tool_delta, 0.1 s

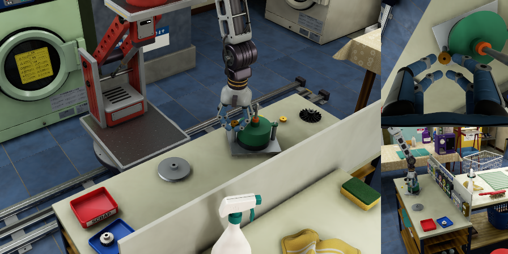R 142 813 1062, 0 100 0, 98 0 -22, 29, tips 19 -22 147, 18 22 146, -18 10 143, -18 -11 143. Base. Camera 911, 0 61 79, 100 0 0

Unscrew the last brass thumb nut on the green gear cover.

R503491500500500560504t500499500i500502500m500511503r500490503
